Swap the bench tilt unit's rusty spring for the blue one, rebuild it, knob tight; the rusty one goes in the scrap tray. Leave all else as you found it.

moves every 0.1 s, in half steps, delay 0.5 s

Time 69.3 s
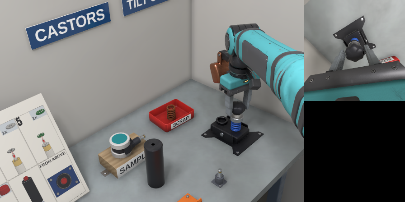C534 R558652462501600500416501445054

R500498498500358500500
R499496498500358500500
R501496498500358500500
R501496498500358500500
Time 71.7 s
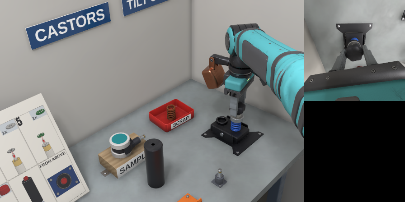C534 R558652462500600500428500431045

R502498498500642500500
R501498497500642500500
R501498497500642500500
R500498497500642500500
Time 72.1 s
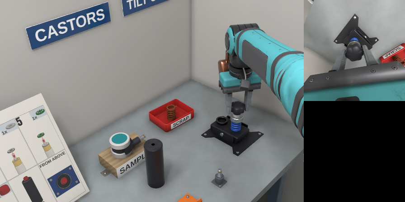C534 R558652462500600500400500495045

R501498498500644500500
R501498498500644500500
R500498498500642500500
R502498498500642500500
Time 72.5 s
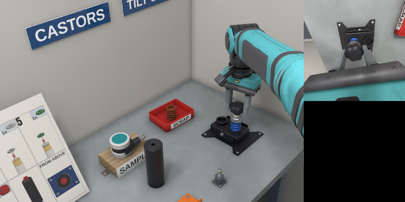C534 R558652462500600500428500569045

R502498498500642500500
R501498497500642500500
R500498497500638500500
R500498497500606500500
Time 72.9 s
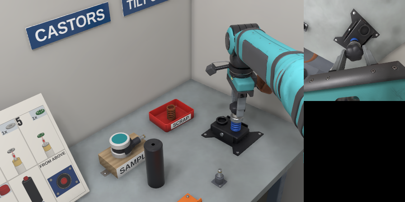C534 R558652462500600500512500599045

R501498498500562500500
hold
hold
hold
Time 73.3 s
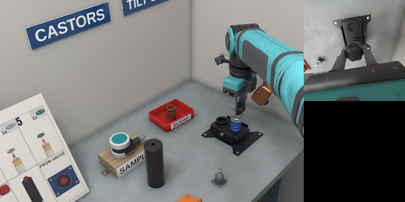C534 R558652462500600500580500560045

R501498496500454500510
R501498496500408500509
R501498496500370500500
R499496497500360500500
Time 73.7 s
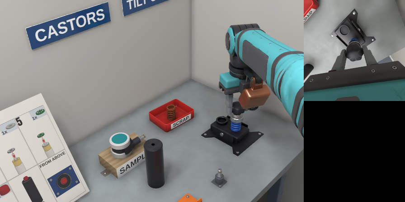C534 R558652462500600500596500527045

R500496497501358498500
R499496498502358499500
R501496497502358499500
R499496498500358500500
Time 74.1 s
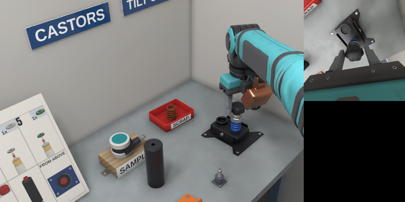C534 R558652462500600500589500545055

R500496498500358500500
R500496496500358500500
R501498496500358500500
R502498497500358500500
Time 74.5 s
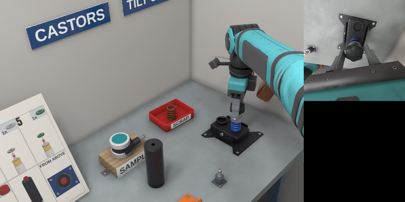C534 R558652462500600500529500596054

R500498497502358501500
R499496498501358502500
R501496497501358502500
R501496498500358500500
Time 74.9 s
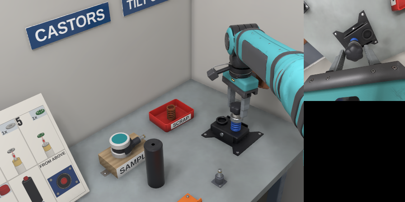C534 R558652462500600500451501587054

R500498498500358500500
R500496498500358500500
R499496497500358500500
R499496497500358500500
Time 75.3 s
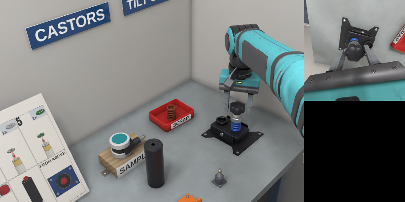C534 R558652462500600500403500524054

R500498497500358500500
R501498497500358500500
R501498497500358500500
R502496498500358500500
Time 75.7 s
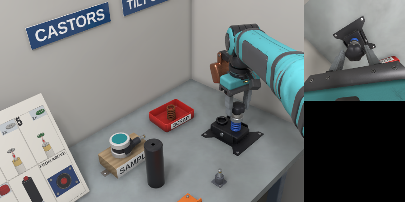C534 R558652462500600500422500437054

R500496498500358500500
R500496498500358500500
R499498497500358500500
R500498497500358500500
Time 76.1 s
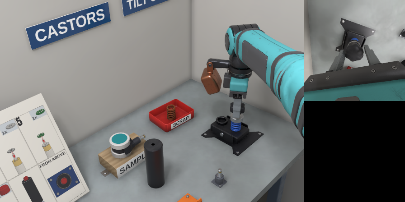C534 R558652462500600500482500402054

R500498497500380500500
R501496497500422500500
R501496497500484500486
R502496498500552500500
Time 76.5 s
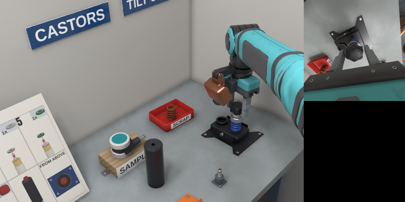C534 R558652462500600500560500420054

R500498498500604500500
R501498498500634500500
R501498497500642500500
R500498497500642500493
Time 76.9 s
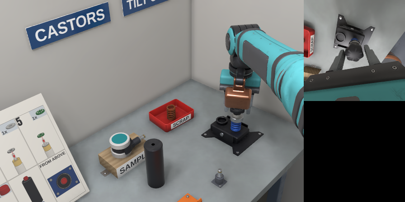C534 R558652462500600500597501478054

R500498497500642500500
R502498497500642500504
R501498496500642500500
R500498496500642500500
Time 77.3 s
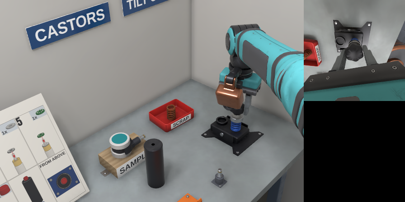C534 R558652462500600500573501432045

R502498496500642500500
R501498496500642500500
R501498497500642500500
R502498496500642500500
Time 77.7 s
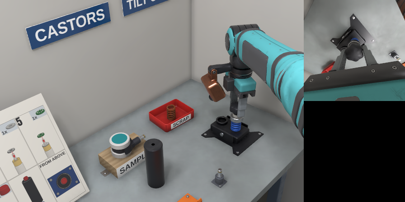C534 R558652462500600501511501401045

R501498496500642500500
R502498496500642500500
R501498496500642500500
R500498496500642500500
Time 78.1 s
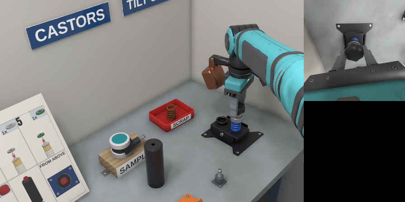C534 R558652462500600500435501424045

R501498496500642500500
R500498496500642500500
R501498497500642500500
R500498497500642500500
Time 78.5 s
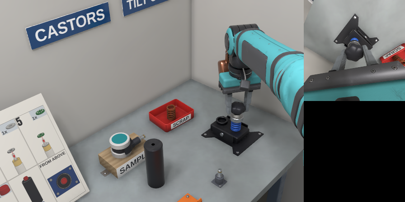C534 R558652462501600500400501495045

R501498496500644500500
R500498496500644500500
R501498496500642500500
R500498496500642500500
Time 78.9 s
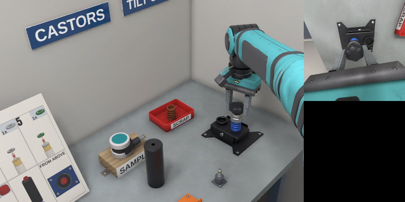C534 R558652462500600500435501576045

R500498498500642500500
R501498497500642500500
R500498497500638500500
R500498497500606500500
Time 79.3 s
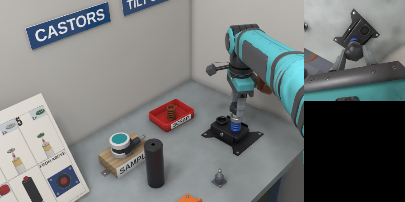C534 R558652462500600499512501599045

hold
hold
R501498498501506498500
hold
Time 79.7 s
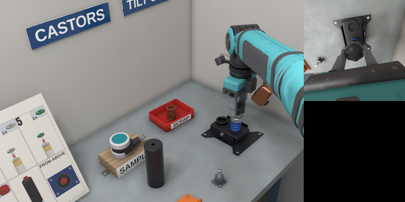C534 R558653462500600500580501560045

hold
hold
R501496498501454498510
R501496498501408498509
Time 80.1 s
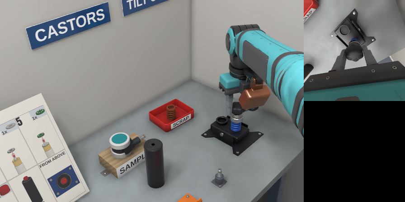C534 R558653462499600500596501528045

R501496498501370498500
R501496498501360498500
R500496497501358498500
R500496497500358500500
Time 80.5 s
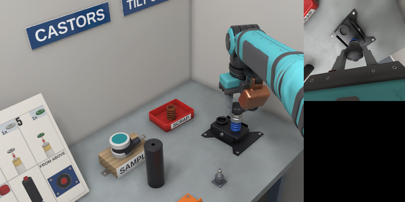C534 R558653462500600500595500530045

R500498496500358500500
R501498498500358500500
R502498496500358500500
R500496498502358500500
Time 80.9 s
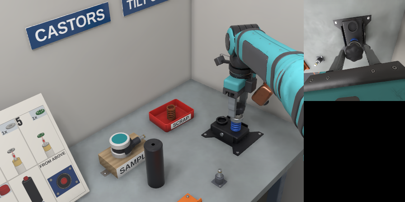C534 R558652462500600500557500582054

R501496498502358501500
R499496497502358501500
R500496497500358500500
R500498497500358500500
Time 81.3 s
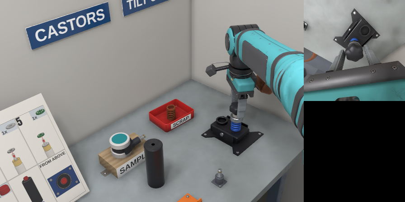C534 R558653462500600499469501595054

R501498497500358500500
R501498498500358500500
R500496496500358500500
R500496498500358500500
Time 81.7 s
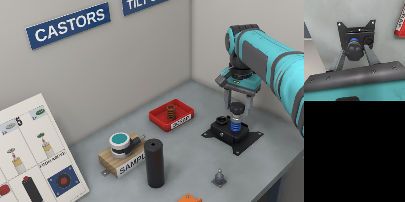C534 R558652462500600500410500543054

R501496498499358502500
R501496498499358502500
R500498497501358501500
R501496497501358502500
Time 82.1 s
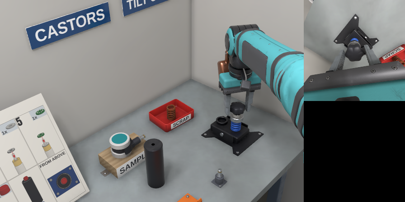C534 R558653462500600500407500463054

R500496496500358500500
R502496498500358500500
R500498498500358500500
R500498498500358500500
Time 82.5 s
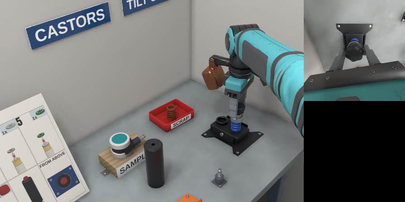C534 R558653462500600500463500407054

R499498497500358500500
R500498497500358500500
R500496497500380500500
R501496497500422500500
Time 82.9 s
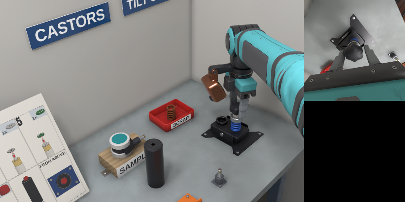C534 R558652462500600500533500405054

hold
hold
hold
hold
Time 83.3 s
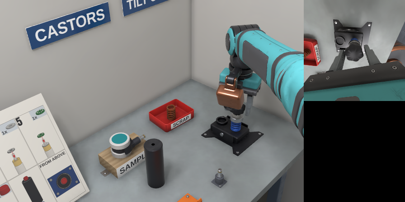C534 R558653462500600500591500459054

R500498498500544500479
R500498498500590500500
R502498498500628500500
R501498497500640500500
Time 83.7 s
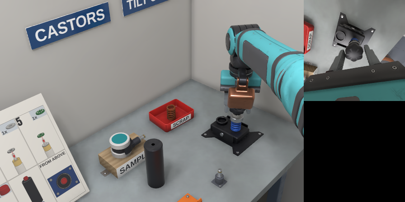C534 R558652462500600500598500482054

R501498497500640500500
R500498497500642500500
R501498498500640500500
R502498496500642500500
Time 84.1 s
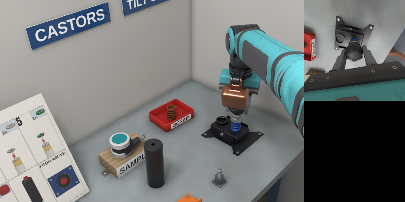C534 R558652462500600500589500455044

R501498496500640500500
R502498496500642500500
R501498496500640500500
R501498497500642500500
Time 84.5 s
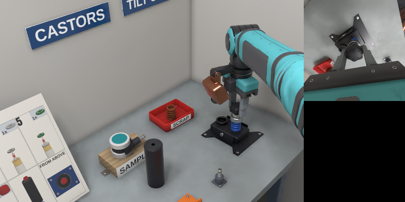C534 R558653462500600500520500402043

R502498496500640500500
R501498496500642500500
R500498496500640500500
R501498496500642500500
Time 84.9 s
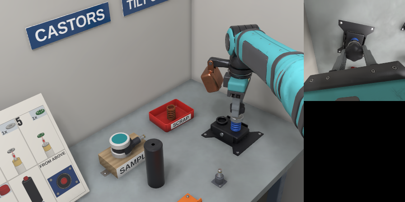C534 R558653462500600500443500418043

R501498496500642500500
R500498496500642500500
R501498496500640500500
R500498496500632500500
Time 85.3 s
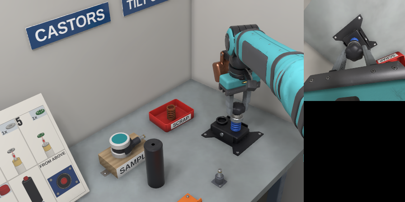C534 R558653462500600500403500475043

R500498497500608500500
R501498496500582500500
R500498496500562500500
R500498496500554500500
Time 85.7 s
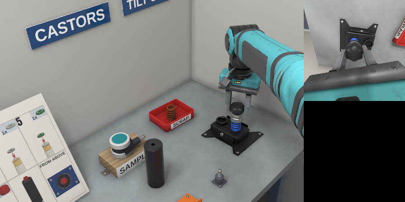C534 R558653462500600500421500561043

R500498496500552500500
R499498496500552500500
R501498496500552500500
R501498496500552500500
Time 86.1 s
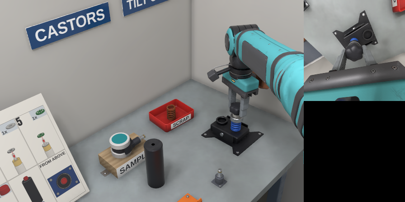C534 R558653462500600500464500593043

R500496496500552500500
R500496496500552500500
R500496496500552500500
R499496496500552500500
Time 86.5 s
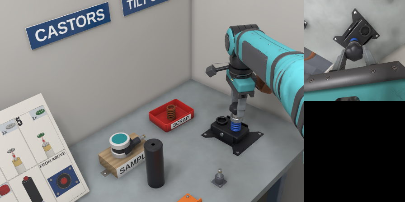C534 R558653462500600500494500600043

R499496496500554500500
R499496498500552500500
R501496497500542500500
R501496497500496500500
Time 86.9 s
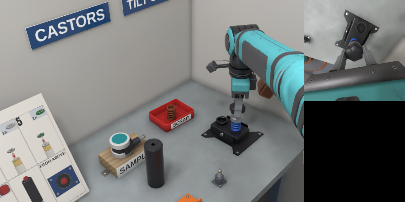C534 R558653462500600500520500598043

hold
hold
hold
hold
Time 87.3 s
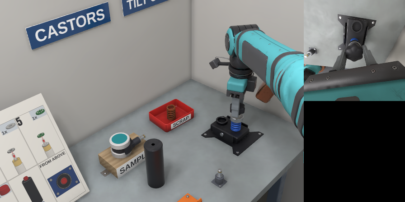C534 R558653462500600500546500589044

R499496498500494500526
hold
hold
hold
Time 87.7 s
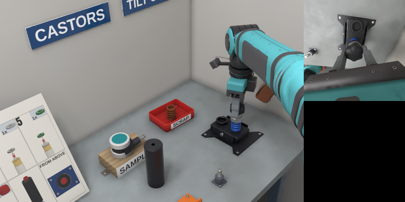C534 R558653462500600499545500590044

R501496497
R501480497
R501458497
R501426497
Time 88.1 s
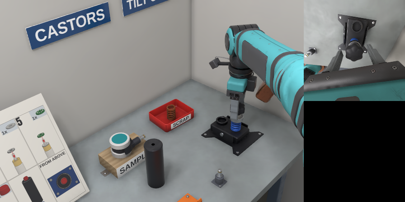C534 R558653462500600499543500590070

R500400496500500500540
R500388496
R499388498
R499408498
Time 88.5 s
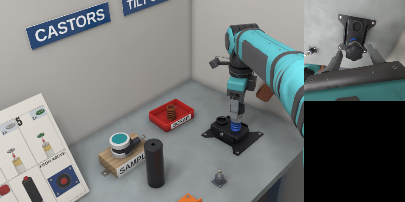C534 R558651462500600499542501591070

R499430498
R501460497
R501478497
hold
